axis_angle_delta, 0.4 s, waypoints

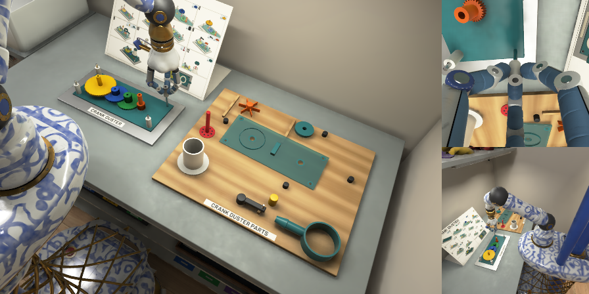R 496 -75 94, 0 -1 -100, 83 -55 0, 11, tips 0 -15 147, 12 7 147, -10 6 147. Base. Camera -101 -532 785, 56 24 -79, 48 -87 7

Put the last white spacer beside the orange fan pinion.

position: 0.0 0.0 -0.6; gripper: 0.0; thumb: 0.0 0.4 -0.1; index: -0.3 -0.2 -0.1; middle: 0.4 -0.4 -0.3
base: 0.0 0.0 0.0
